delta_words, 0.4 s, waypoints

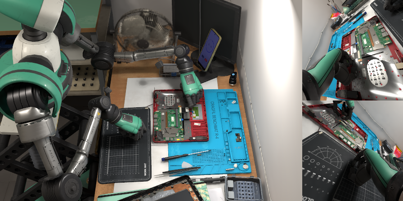R -136 1235 1129, 0 100 0, 100 0 1, 0, tips 17 35 106, 18 58 108, 7 43 68, -10 42 60, -21 41 54. L 78 1237 1298, 0 100 -1, -30 1 95, 1, tips 18 -35 106, 18 -59 108, 6 -43 74, -10 -40 66, -21 -39 60. Base. Camera 1246, -4 68 73, 100 6 0

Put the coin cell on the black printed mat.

R right 1 down 5 cw 1 close 1t500503498i501497498m500500500r500500500l500499500 L left 1 down 5 ccw 1 open 1t500500500i499498503m500500501r500500499l500500500 B500500500
